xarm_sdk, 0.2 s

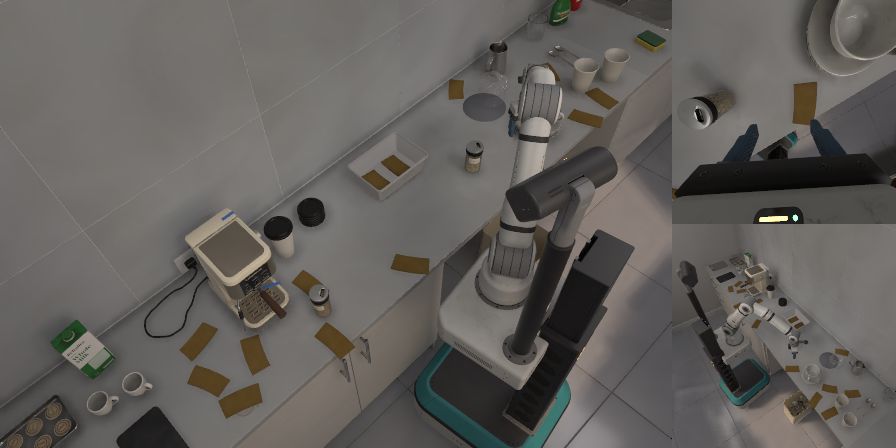R 298 -507 161, 0 1 -100, -61 -79 -1, 74. Base. Camera -223 855 1534, 45 -40 -80, -76 -65 -11
arm.set_servo_cartesian([297.6, -506.6, 161.2, -179.5, 0.1, -37.9])
arm.set_gripper_position(574)
base.move(0.0, 0.0, 0.0)

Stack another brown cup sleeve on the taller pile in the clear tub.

arm.set_servo_cartesian([262.1, -535.0, 130.1, -180.0, 0.1, -41.4])
